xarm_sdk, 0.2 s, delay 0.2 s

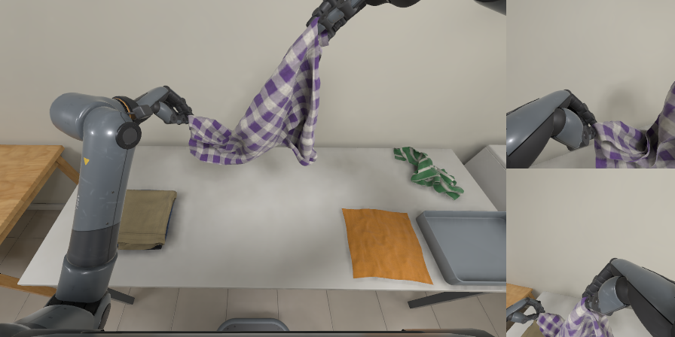R 542 -109 1544, 1 71 -70, 100 -1 0, 0, tips 15 42 124, 24 50 125, 6 52 126, -13 48 121. L 564 167 1329, 27 -50 -82, -96 -3 -29, 0, tips 14 -45 121, 24 -56 125, 6 -52 123, -13 -50 121. Base. Head 0 52. Camera 126 0 1683, 62 0 -78, 0 -100 0
right.set_servo_cartesian([542.0, -108.6, 1544.4, 179.7, -45.3, 89.7])
right.set_gripper_position(0)
right.move_thumb(14.8, 41.5, 123.8)
right.move_index(23.8, 50.4, 124.9)
right.move_middle(5.6, 51.5, 125.8)
right.move_ring(-12.6, 47.7, 121.1)
left.set_servo_cartesian([564.5, 166.8, 1329.5, -160.6, -29.0, -98.0])
left.set_gripper_position(0)
left.move_thumb(14.4, -44.7, 121.0)
left.move_index(24.3, -56.4, 124.8)
left.move_middle(5.6, -52.2, 123.3)
left.move_ring(-12.8, -49.7, 121.1)
base.move(0.0, 0.0, 0.0)
head.move(0.0, 51.7)

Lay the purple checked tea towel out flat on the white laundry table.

right.set_servo_cartesian([542.4, -108.7, 1545.2, 179.7, -45.3, 89.6])
right.move_thumb(20.7, 71.9, 109.9)
right.move_index(22.0, 32.4, 116.7)
right.move_middle(5.6, 40.4, 120.0)
right.move_ring(-13.0, 47.9, 121.1)
left.set_servo_cartesian([563.7, 163.8, 1324.3, -160.6, -29.0, -98.0])
left.set_gripper_position(3)
left.move_thumb(20.3, -65.4, 110.7)
left.move_index(23.4, -39.1, 117.4)
left.move_middle(5.6, -47.4, 120.7)
left.move_ring(-12.9, -50.1, 121.1)
head.move(-0.2, 51.7)
